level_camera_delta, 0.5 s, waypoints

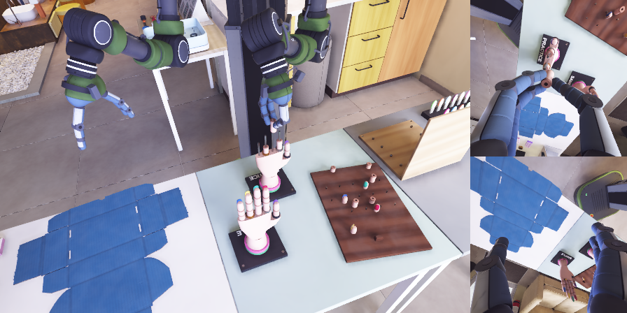R -378 439 576, 0 100 1, 57 0 82, 126, tips 0 -75 146, 12 74 147, -12 74 147. L 57 493 615, -5 99 11, 48 12 -87, 6, tips 0 12 144, 12 -12 146, -12 -10 146. Base. Camera 792, -7 71 70, 100 10 0

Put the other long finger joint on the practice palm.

R501500500 L495500501500500501494t500492497i500506498m500507497 B500500500
